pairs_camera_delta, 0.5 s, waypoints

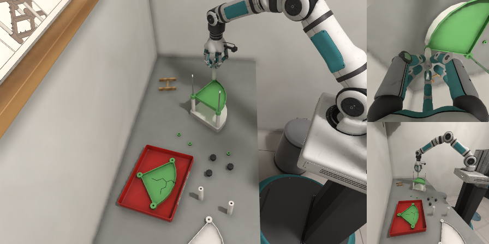R 156 -293 1361, 5 64 77, -100 5 2, 28, tips 0 -22 146, 20 -6 146, 13 18 146, -13 18 146, -20 -7 146. Base. Camera 1110, -5 -64 -77

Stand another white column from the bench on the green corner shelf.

position x=-6 y=-32 z=-62 rotation rx=-0.1 ry=+0.6 rz=+0.7 grip=+3 thumb thumb_x=+0 thumb_y=-2 thumb_z=+1 index index_x=+2 index_y=-1 index_z=+1 middle middle_x=+1 middle_y=+1 middle_z=+0 ring ring_x=-1 ring_y=+1 ring_z=+0 little little_x=-2 little_y=-1 little_z=+0 | base forward=+0 left=-1 turn_left=+0.0
